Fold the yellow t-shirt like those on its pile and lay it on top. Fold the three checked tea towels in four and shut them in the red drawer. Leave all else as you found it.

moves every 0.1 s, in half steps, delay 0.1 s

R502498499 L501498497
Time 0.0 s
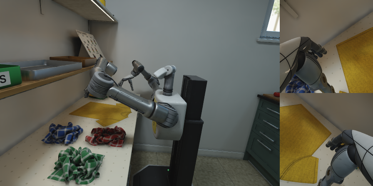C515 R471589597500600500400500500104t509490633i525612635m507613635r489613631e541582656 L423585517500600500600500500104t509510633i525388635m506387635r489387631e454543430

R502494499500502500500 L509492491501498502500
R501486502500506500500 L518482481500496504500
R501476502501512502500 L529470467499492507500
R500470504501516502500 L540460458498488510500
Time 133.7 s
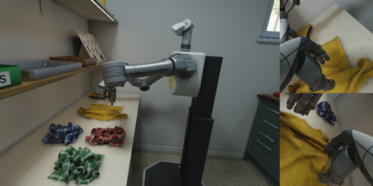C515 R423601569483599500463494407052t513517634i524585635m506585635r489585632e515580623 L452599529500600500509500400051t513483634i525415636m506416636r489415632e472527420

B511470500
R501502511498500501500 B515459500
B516455500
B514458500
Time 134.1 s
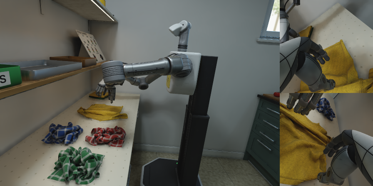C515 R419601583483599500463494407052t513517634i524585635m506585635r489585632e512580635 L449599543500600500508500400051t513483634i525415636m506416636r489415632e469527432

B510470500
B505486500
hold
hold
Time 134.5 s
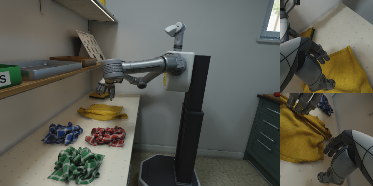C515 R417601595483598499463493407052t513517634i524585635m506585635r489585632e509581648 L446599555500600500509500400051t513483634i525415636m506416636r489415632e466527445

hold
hold
hold
hold
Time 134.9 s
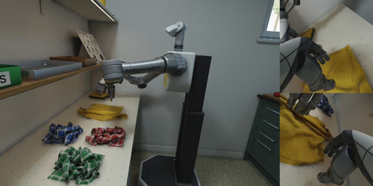C515 R417601594483598500463493407052t513517634i524585635m506585635r489585632e509581648 L446599554500600500508500400051t513483634i525415636m506416636r489415632e466527445

hold
hold
L502498499
Rt500501500m500499500r500498500 Lt500498500i500502500m500502500r500502500
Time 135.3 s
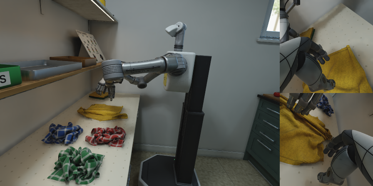C515 R417601594483598500463493407052t513517634i524585635m506585635r489585632e509581648 L446599554500600500509500400051t513483634i525415636m506416636r489415632e466527445

R494500501498498501500t501505500i500496500m500496500r500495500 L508500507t501495500i500505500m500505500r500505500
R486502498t501508500i500492500m500492500r500491500 L513502514503502501500t501492500i500508500m500509500r500509500
R476506496497496503500t502510500i500490500m500490500r500490500 L518506520504502500500t502490500i500510500m500510500r500510500
R469508494496494506500t502510500i500490500m500489500r500489500 L523510527504502500500t502489500i500511500m500511500r500511500
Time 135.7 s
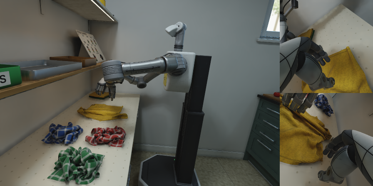C515 R414602593482598499464492407040t514523634i524579635m506579635r489578632e508580647 L448599556500600501508501400039t514477634i525422636m506423636r489422632e466528446

R464512494494494507500t501509500i500490500m500489500r500489500 L527514530504504500500t502490500i500511500m500511500r500511500
R464514494494494507500t501509500i500490500m500489500r500494499 L526516532507504501500t502490500i500511500
R467516491494494507500t501509500i500490500m500495500r500494499 L526518532507504501500t501492500i500506499m500506499r500506499
R471518489494494505500t500502500i500496500m500495500r500495500 L524520529507504501500t500497500i500504499m500504499r500504500
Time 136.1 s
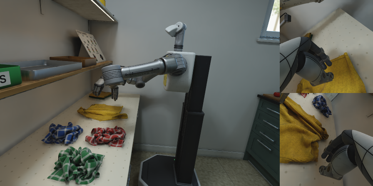C515 R406605592478597494469487406015t516534634i524566635m506565635r489566631e504578644 L453603563500600505505505400013t516464634i525436636m506435636r489434632e465534450

R473518488494494505500t500503500i500497500r500496500 L523522527507504501500m500501500r500503500
R475520489494494507500m500499500 L521524526507504501500t500494498i500505499m500502499
R482522489494494507500t501510497i500495499m500498499 L521524526506504499500t500498500i500501500m500501500
R486522489494494507500t500501500i500499500m500499500 L518524525506504499500t500495499i500501500
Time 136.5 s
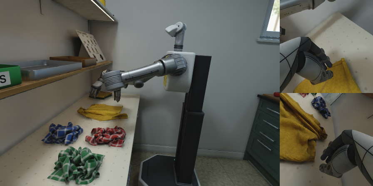C515 R400610589475596488474481405008t517538634i524562635m506562635r489562631e500578640 L457608569500600510502510401004t517460633i525440634m506438635r489437632e466542453

R488522488494494507500t500502500i500499500m500499500 L517526523507504501500t499503501i500498501m500500501
R492522486496496506500t500507498i499496499m500497499 L516528521t500499500i500500501m500501500
R494524483497498503500t499498500i500501500m500501500 L515530519503502501500t500502501i500499501m501500500
R496528482t499496502i501502501 L513532518m500499500
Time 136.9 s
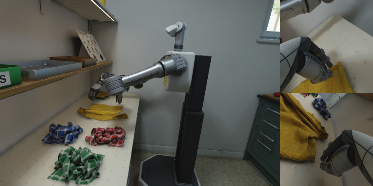C515 R397615586472594483479477405000t518545632i524558634m506560634r489562631e499578636 L460614575500599513500513401004t517459634i525439636m506439635r489438632e467549457

R499526483t499495502i501503501m500502501 L510530517m500499500
R500524485 L508528514
R501520488 L507522510
R502512490 L506516504
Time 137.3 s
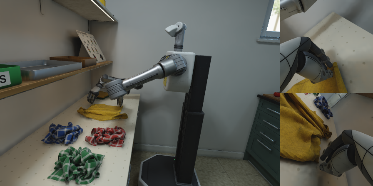C515 R396621583472594483479476405006t517540634i525561635m506562635r489562631e498579632 L462621578500599514499514401006t517461635i525438636m507438635r489438632e468556461

R501504493 L505508502
R503500497 L503502501
hold
hold
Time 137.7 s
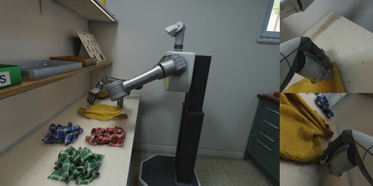C515 R396623582472594483479477405006t517540634i525561635m506562635r489562631e498580631 L462622579500599514499514401006t517461635i525438636m507438635r489438632e469558462

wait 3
R503496501
hold
hold
R502498499
hold
R502498499502500499500
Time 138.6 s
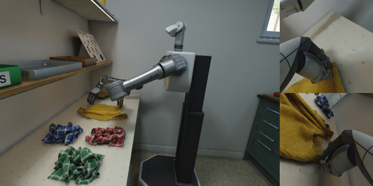C515 R396623582472594483479477405006t517540634i525561635m506562635r489562631e498580631 L462622579500599514499514401006t517461635i525438636m507438635r489438632e469558462

R504498498506500499500 L502500499
R503498497510502498500 L502502499
R502498495514504496500 L504504498
R502500495517504494500 L504504498
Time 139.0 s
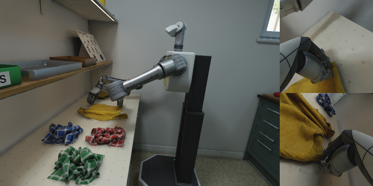C515 R396623582473596488478482404006t517540634i525561635m506562635r489562631e498579631 L462623579500599514499514401006t517461635i525438636m507438635r489438632e469558462

R502502495520504495500 L502504499
R502500495522504495500 L502504499
R502500495520504495500
R502500495514504496500 L504502498500498500500
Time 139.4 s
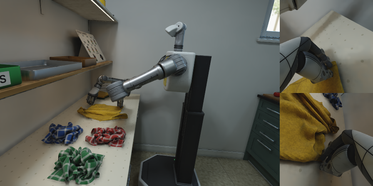C515 R396624582477597503474497403006t517540634i525561635m506562635r489562631e495578629 L462624579500599514499514401006t517461635i525438636m507438635r489438632e470559462

R503500497510504498500
R503498497508502499500 L502500499
hold
hold
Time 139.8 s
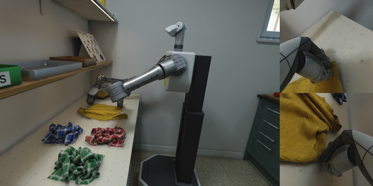C515 R396624582479597511472505404006t517540634i525561635m506562635r489562631e494577628 L462625579500599514500514401006t517460635i525438636m507438635r489438632e470560462

R503498501
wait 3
R502498499 L503500501
R502500499 L503502501t500501500
R502500499 L502504499
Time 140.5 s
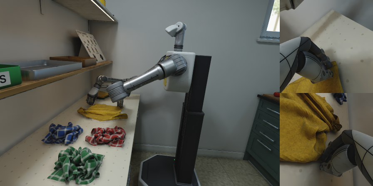C515 R396624582479597511472505404006t517540634i525561635m506562635r489562631e494577628 L462625579500599514500514401006t517461635i525438636m507438635r489438632e470560462

R502502499 L502504499
R500502500
R500502500
hold
